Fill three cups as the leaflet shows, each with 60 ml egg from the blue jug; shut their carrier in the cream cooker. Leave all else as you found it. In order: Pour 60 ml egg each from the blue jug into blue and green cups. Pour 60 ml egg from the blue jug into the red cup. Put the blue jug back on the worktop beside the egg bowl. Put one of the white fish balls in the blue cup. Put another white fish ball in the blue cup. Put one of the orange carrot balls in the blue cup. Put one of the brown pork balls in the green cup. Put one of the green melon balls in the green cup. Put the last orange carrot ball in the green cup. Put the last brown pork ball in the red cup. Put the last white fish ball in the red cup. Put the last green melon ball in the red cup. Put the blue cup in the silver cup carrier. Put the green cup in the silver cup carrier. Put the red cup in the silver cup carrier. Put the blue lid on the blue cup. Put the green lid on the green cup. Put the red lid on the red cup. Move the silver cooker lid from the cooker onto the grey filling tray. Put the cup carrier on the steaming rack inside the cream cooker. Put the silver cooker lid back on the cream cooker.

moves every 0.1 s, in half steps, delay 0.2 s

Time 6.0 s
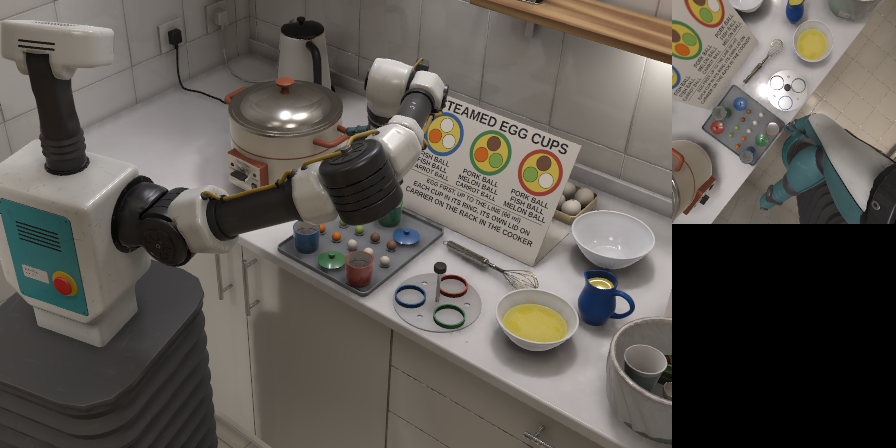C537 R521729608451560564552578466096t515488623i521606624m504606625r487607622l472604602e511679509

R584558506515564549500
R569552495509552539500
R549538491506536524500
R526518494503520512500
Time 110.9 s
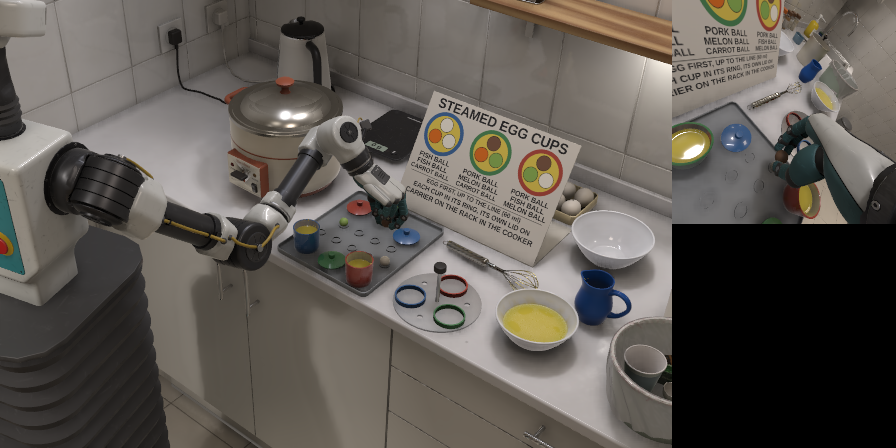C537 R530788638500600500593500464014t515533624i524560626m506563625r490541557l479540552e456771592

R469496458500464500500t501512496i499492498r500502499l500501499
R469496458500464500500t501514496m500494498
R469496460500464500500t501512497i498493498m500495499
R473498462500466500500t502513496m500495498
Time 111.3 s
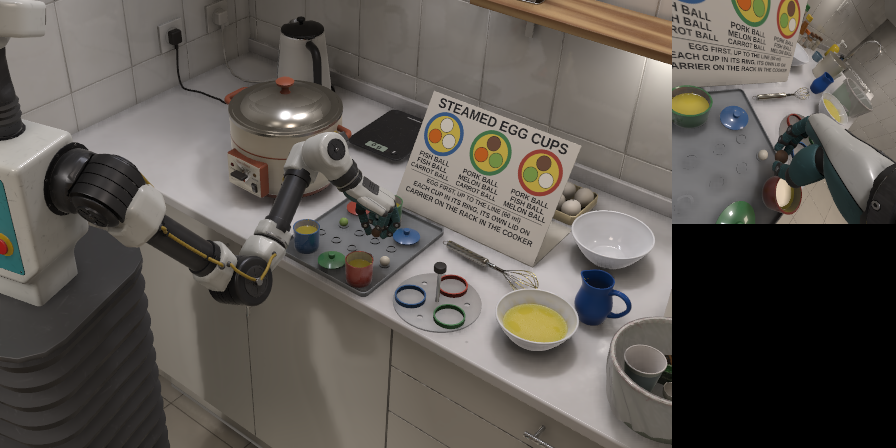C537 R524788629501600500599499490014t515532624i524560626m506563625r490542556l478542551e457777574

R474502466500470502500i498492497
R480512477500478502500
R487526487500486500500t502512496i499493497
R492526495t502510497i499494498m500497499
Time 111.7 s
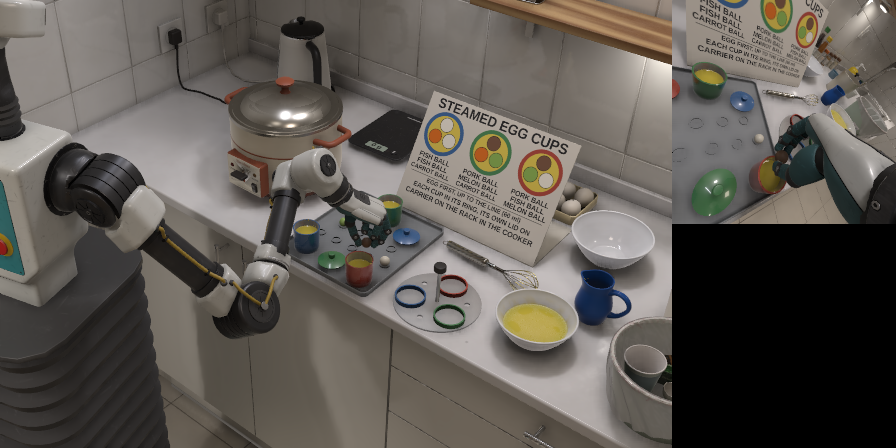C537 R518788621501600500599499515014t515533624i524560626m506563625r490543556l478542551e462775551

R496512500t501509498
Rt501511497
R500498502500500502500m500496499
hold
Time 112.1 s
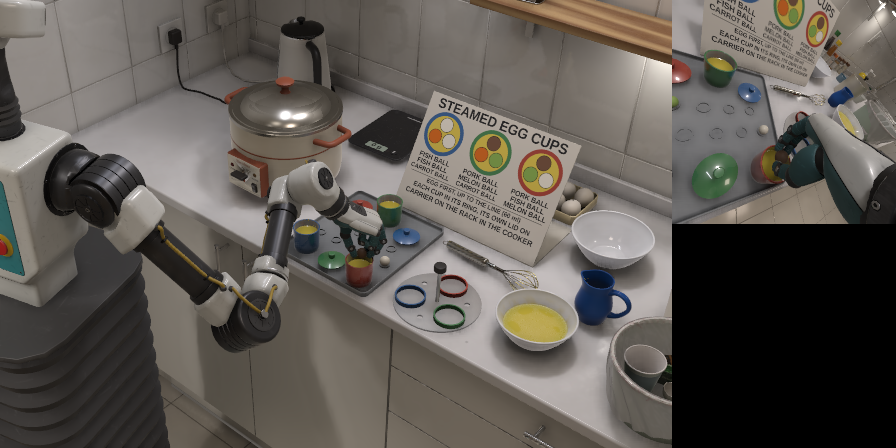C537 R517793619501600500598499521014t515532624i524560625m506563625r490543556l478542551e462774544

hold
Rt501505499i499497499m500498499
Rt500500501i500499500m500500499
Rt500498500i500502500m500502500
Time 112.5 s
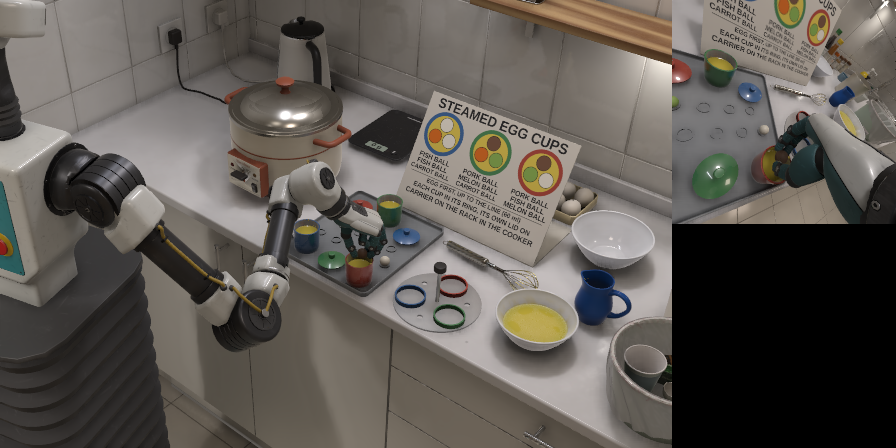C537 R517793619500600500598500521014t515532624i524560625m506563625r490543556l478542551e462774544

Rt500497499i500504500m500505500
Rt500492499i500510500m500509500r500499502l500499501
Rm500506500r500497503l501498505
Rt500496500i500505500m500502500r500498506l500499503
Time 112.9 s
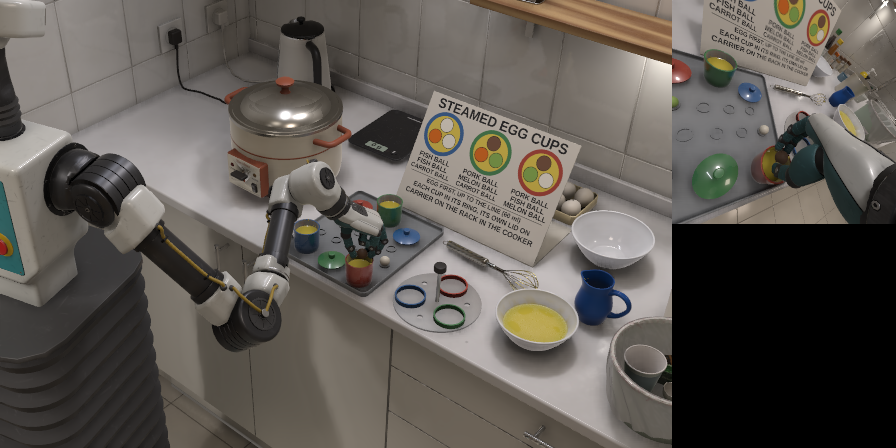C537 R517793619500600500598500521019t515530625i524563626m507565625r490543556l478542551e462774544

Rr500499504l501498503
R500488502l501498503
R506474506r500500502
R521470519500500498500r500500502
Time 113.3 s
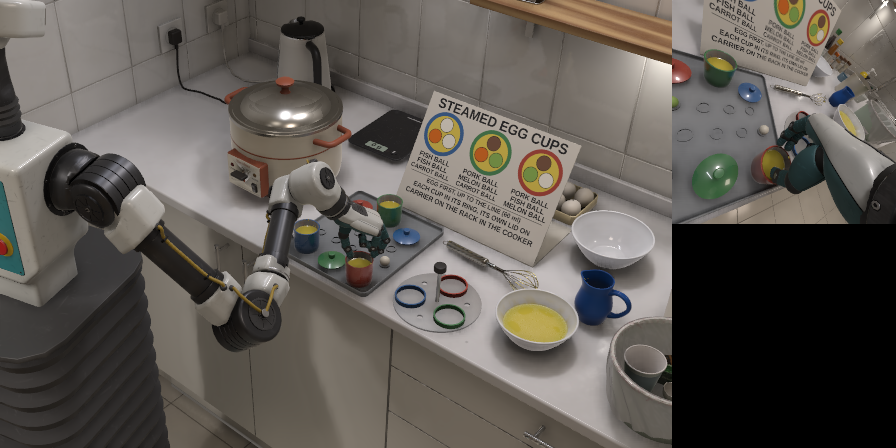C537 R517793619500600500598500521033t515523624i524571626m507571625r490540561l478540555e462774544

R540480537r500500502l500500502
R549496547r500500502
R551508548r500500502
R538520535l500501501
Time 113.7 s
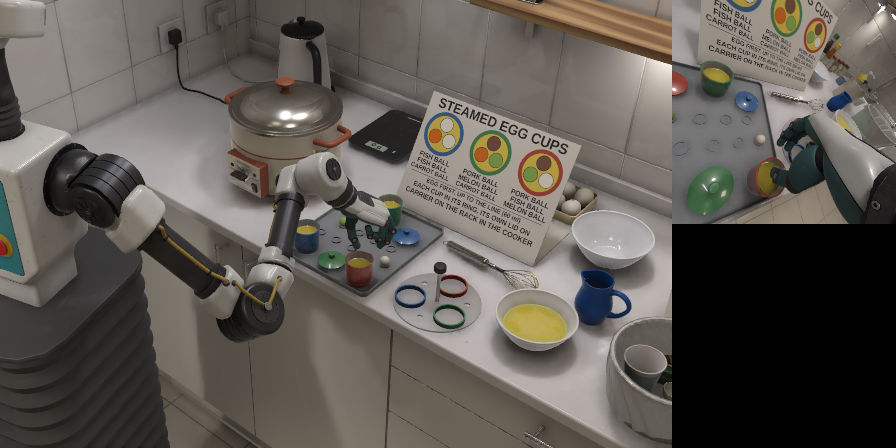C537 R522789623500600500598500521032t515523624i524570626m506570625r490540564l479538558e464774552

R519526517
R506524506
hold
hold
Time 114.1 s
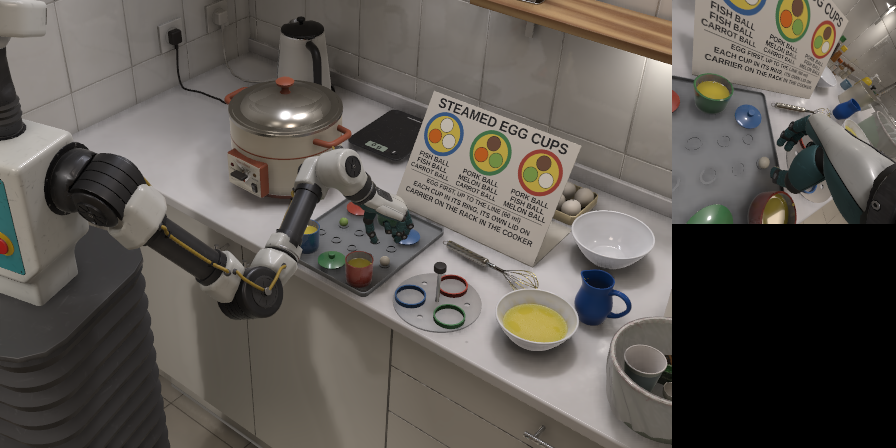C537 R530793631500600500598500521032t515523624i524571626m507570625r490540566l478539559e462775564

hold
hold
R496512500
R496530498
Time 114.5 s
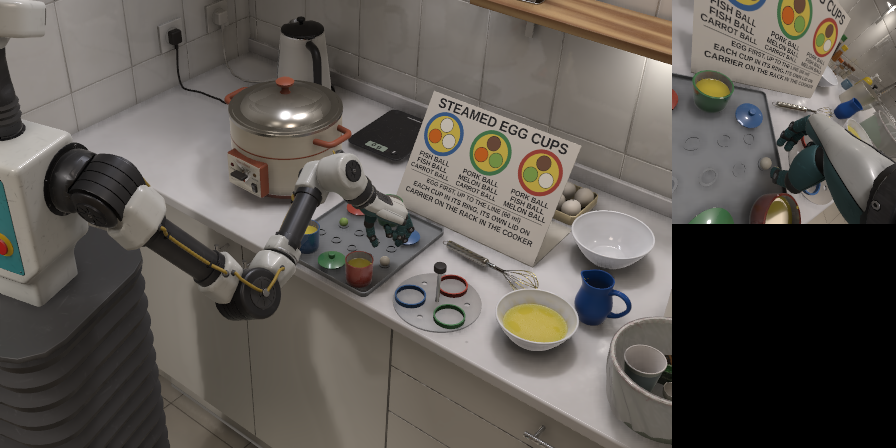C537 R530795631500600500598500521032t515523624i524571626m506570625r490540566l478539560e461776565

R496542498
R496546498500500502500
R496540500
R496528500
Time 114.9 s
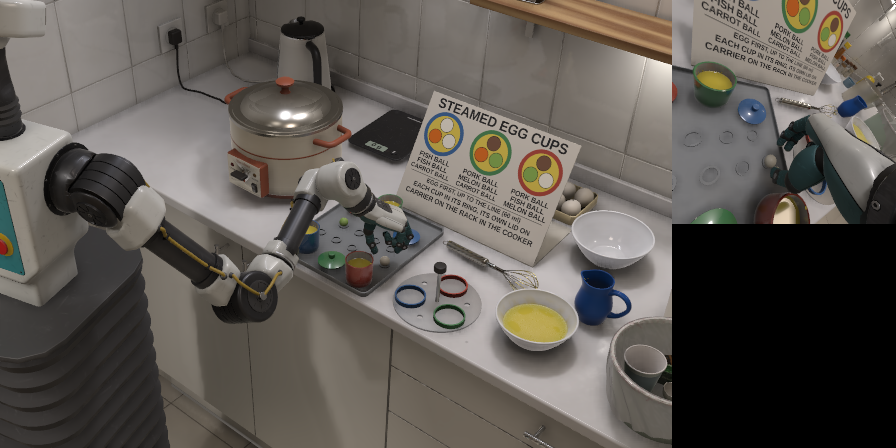C537 R530801631500600500598500521032t515523624i524571626m507570625r490540566l478539560e459777564

R496514500
hold
R498496500
hold
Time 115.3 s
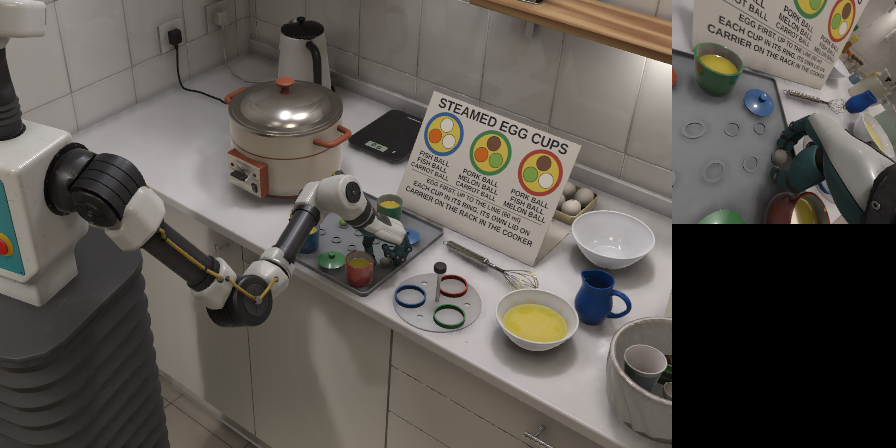C537 R530808631499600500598501521032t515523624i524571626m507570625r490540566l478539560e457779563

hold
hold
Rt500510500i500494500m500489500
hold
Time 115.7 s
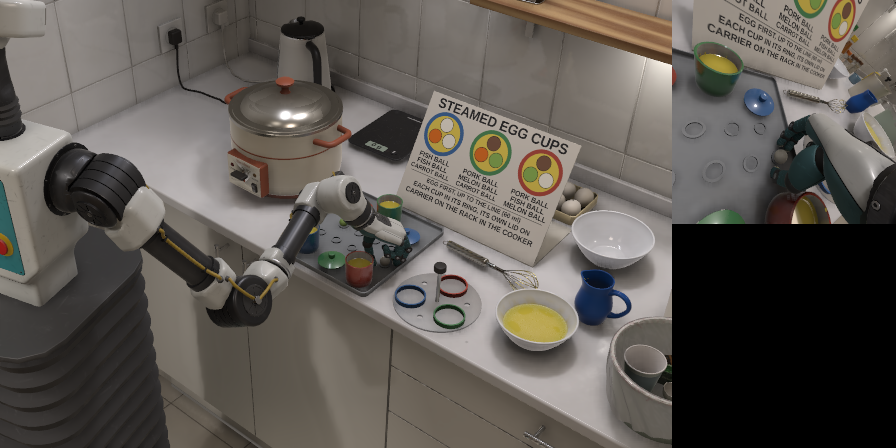C537 R530808631499600500598501521032t515523624i524571626m507570625r490540566l478539560e457779564

Rt500504500i500494500m500495500
Rt500498500i500494500
Rt500505498i499497499m500496498
Rt501512497i499495498m499493498r500500497l501500497
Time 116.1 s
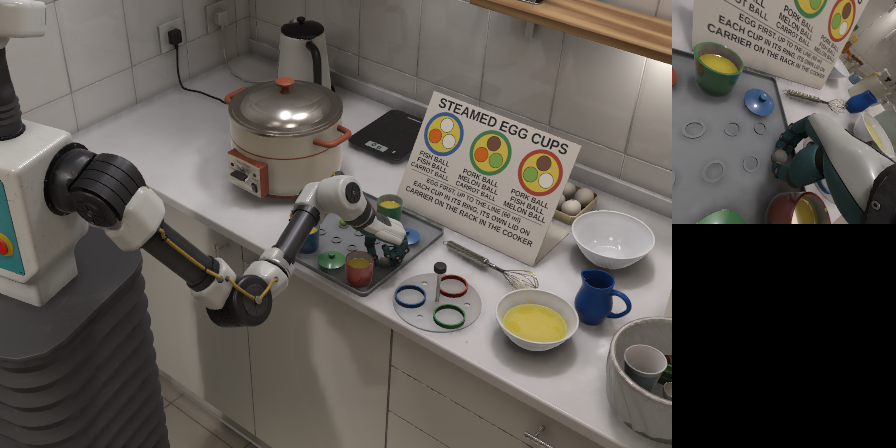C537 R530808631499600500598501521018t515530625i524565626m507562626r490540566l478539560e457779564

Rt501512497m499493498
Ri499495498r500500497
R496484500m500493497r500500497l501500498
R496462500l501500498
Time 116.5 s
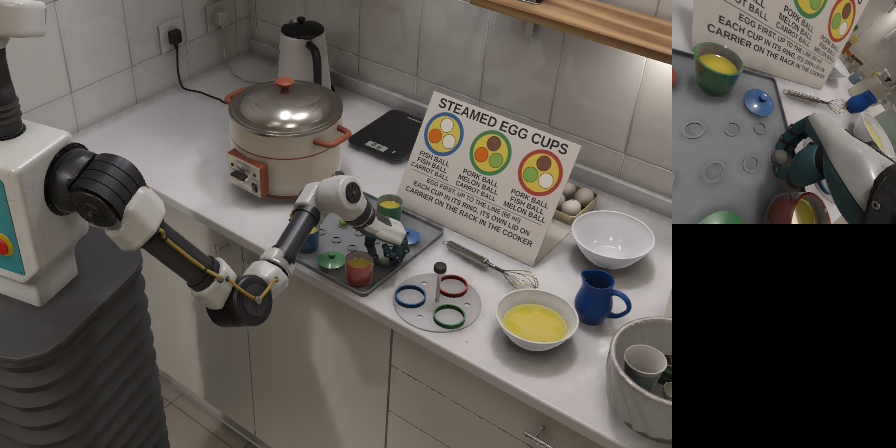C537 R530808631499600500598501521015t515532624i524562625m506561625r490540563l479539557e457779564

R496436498r500500497l500500498
R492416495m500495498r500500497l500500498
R475418484
R452438465t500511497m500494498r500501498l500501498
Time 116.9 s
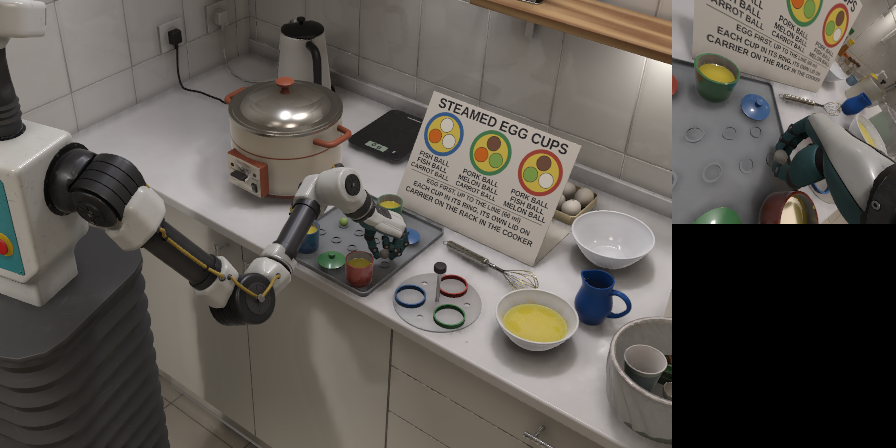C537 R530801630500600500598500521015t515531624i523562625m506560625r490540560l479539555e459777563

R437466452498498500500t500513496i500495499m500493497
R435490449t500515495i499494498
R447510458500500500500t500516495m499492497r499501499l500501499
R467528478
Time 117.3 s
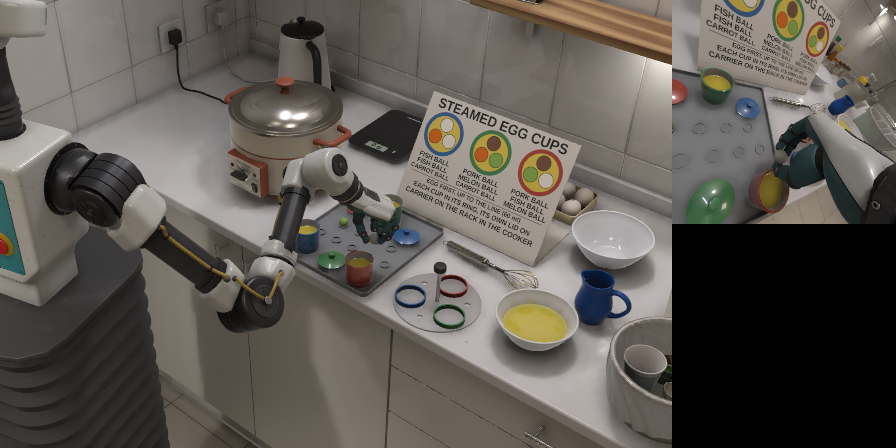C537 R522788624500600500598500521015t515531624i523562625m506560625r490540558l479540552e463774553

R484528493t500512496i500495499m500493497r500501499l500501499
R494514500t500510497i500496499m500494497r500501499
Rr500502499
Rm500494498
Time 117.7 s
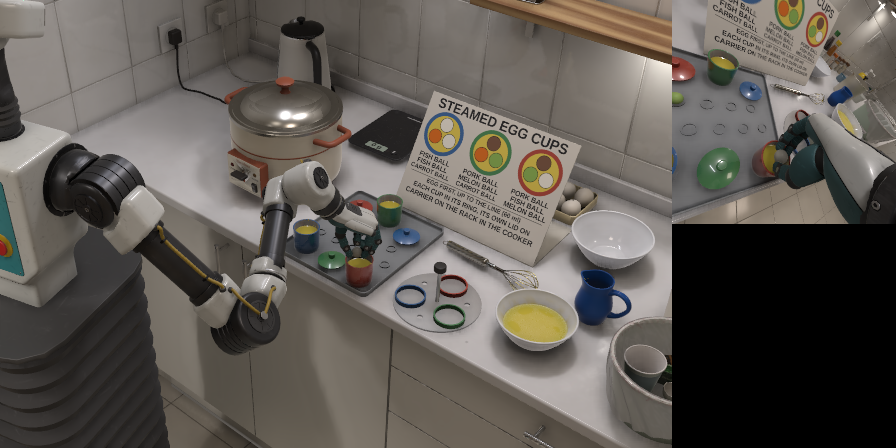C537 R514793618500600500598500521014t515532624i523562625m506560625r490541557l478541551e462774542

hold
hold
R498498502
hold
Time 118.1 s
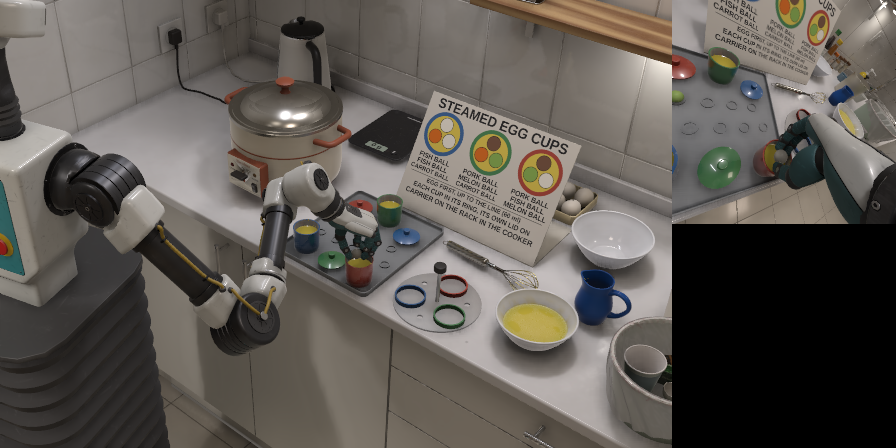C537 R514793618500600500598500521015t515532624i524562625m507561625r490543556l478542551e462773542

R498498504
hold
hold
hold
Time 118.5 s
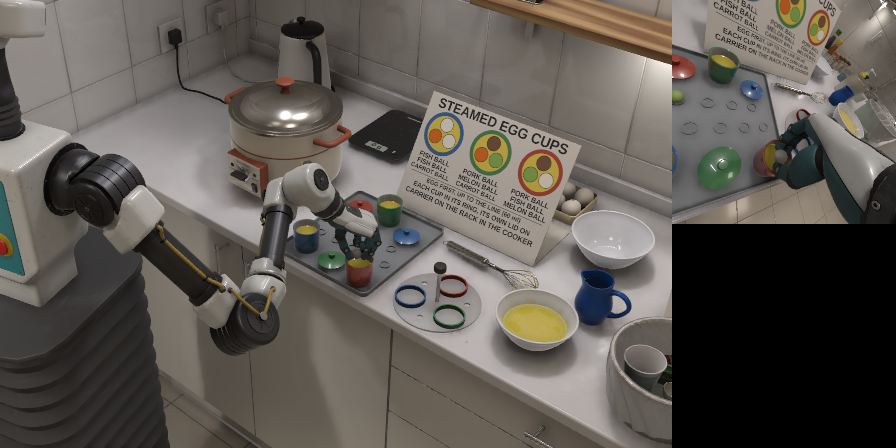C537 R514793618500600500598500521015t515532624i524562625m507561625r490543556l478542551e462774542

Rt500505499i500498500m500497499
Rt500501500i500499500m500499500
Rt500498500i500502500m500502500
Rt500496500i500504500m500504500
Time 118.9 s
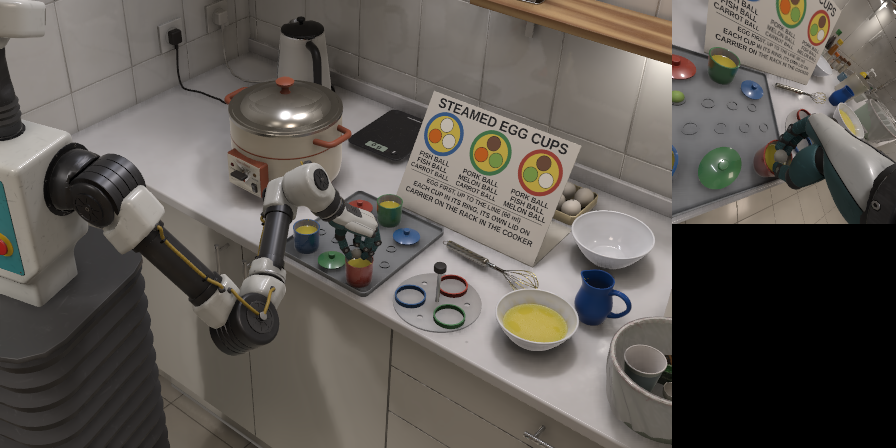C537 R514793618500600500598500521015t515531624i524562625m507561625r490543556l478542551e462774542

Rt500493500i500508500m500510500r500499502l500499501
Rm500508500r500497503l501497503
Rt500497500r500499505l501498505
Rm500501500r500499503
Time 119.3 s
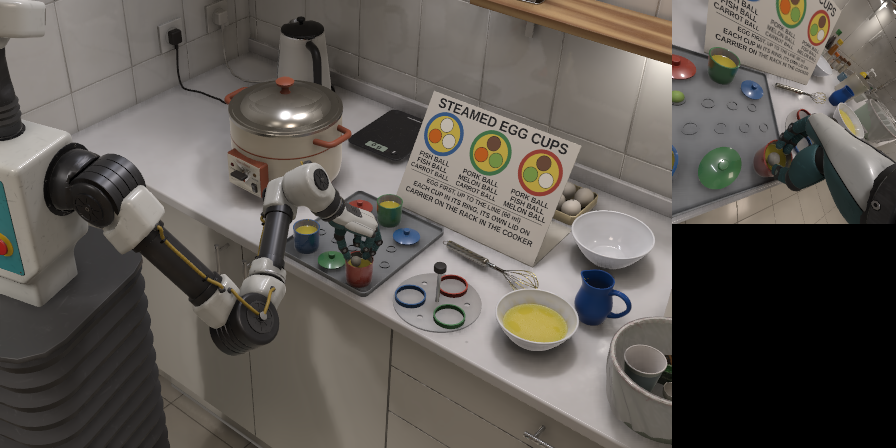C537 R514793618500600500598500521025t514526624i524566625m507566626r490543556l478541551e462774542

R498488506498498500500r500500502l500500502
R497472518498494500500t501500500r500500502l500500502
R493468544500488500500r500500502
R489482575500478500500r500500502l500500502
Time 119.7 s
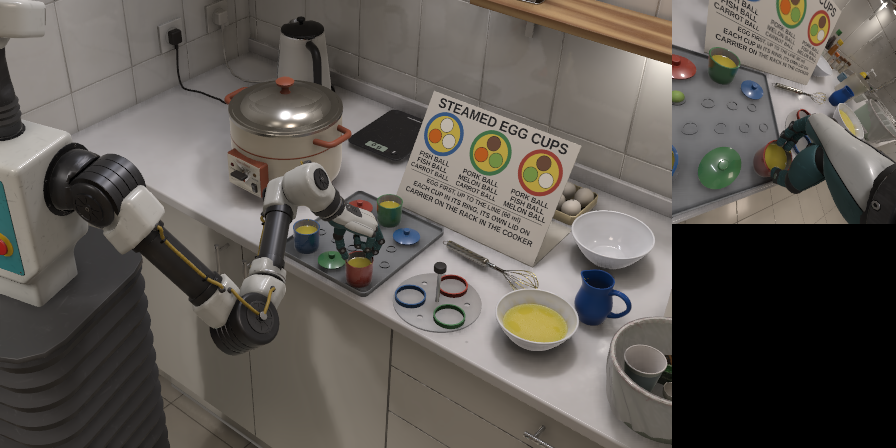C537 R514793618500600499598500522032t514523624i524570625m507571626r490541561l479539556e462774543

R487492599500470500500r500500502
R486496609500466500500r500500502l500500502
R486498611500466498500r500500502
R484498609500468498500
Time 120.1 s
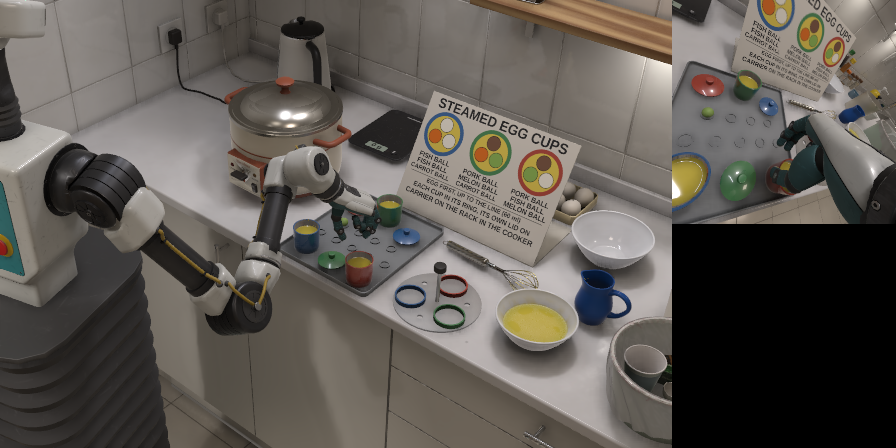C537 R512789632500600499593501536032t515523624i524570625m507571626r490541564l478539558e456780562

R485500603500468500500r500499501l501500500
R487504597502470500500
R489516573502476498500
R493530540502486498500
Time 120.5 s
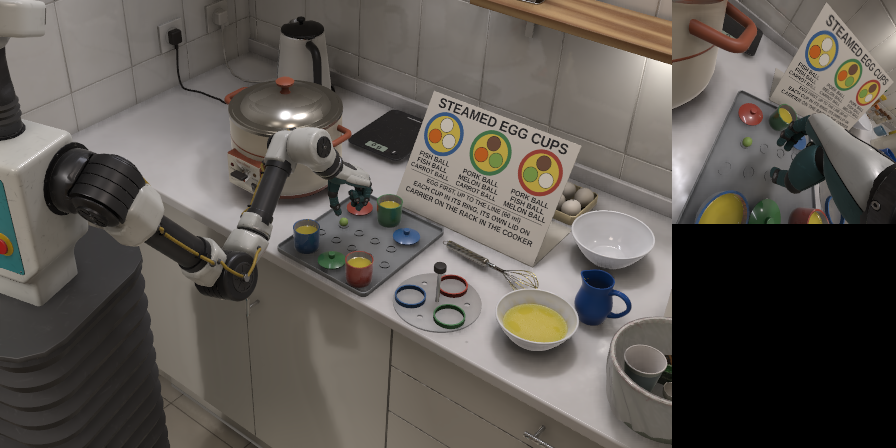C537 R510789656500600499581501558032t515523624i524570625m507571626r490541566l478539560e449779586

R497530514
hold
R496500498
hold
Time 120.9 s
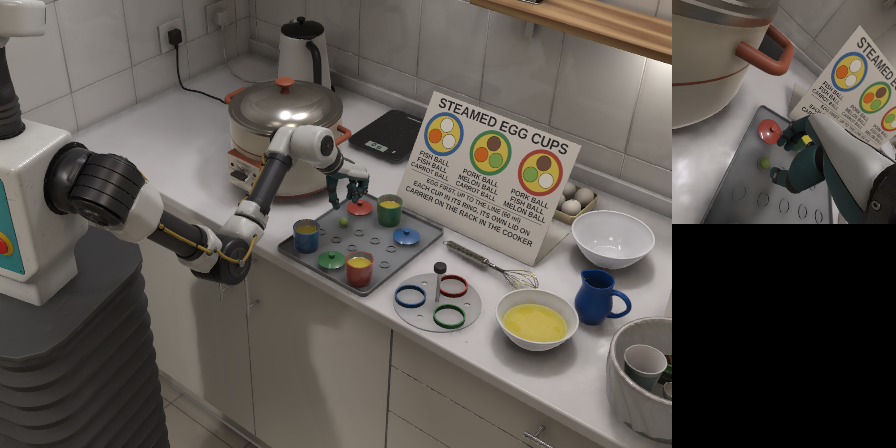C537 R508795667500600499574501567032t515523624i524570625m507571626r490540566l479539559e446778593

hold
R498496500
R498498500
R498510498
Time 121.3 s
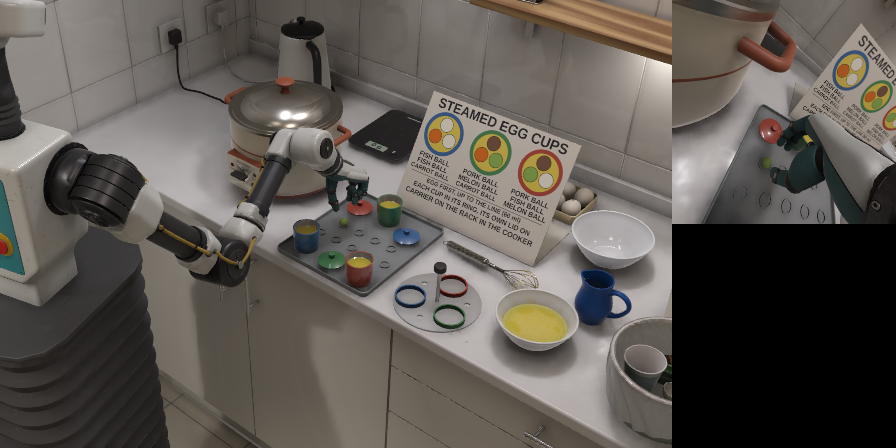C537 R508795667500600500574500567032t515523624i524570625m507571626r490540566l479539559e445778593

R496526498
R496540498
R496546498
R496540498
